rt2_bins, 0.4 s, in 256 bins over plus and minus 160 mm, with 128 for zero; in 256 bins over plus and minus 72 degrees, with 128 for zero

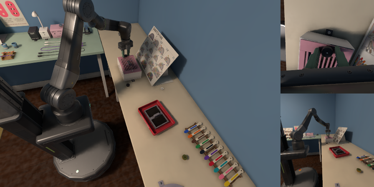R 537 369 95, 0 0 -100, 96 28 0, 37. Base. Camera 265 -517 749, 28 56 -78, 93 -37 7

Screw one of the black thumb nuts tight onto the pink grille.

0 128 128 128 128 128 215 169 128 128 128
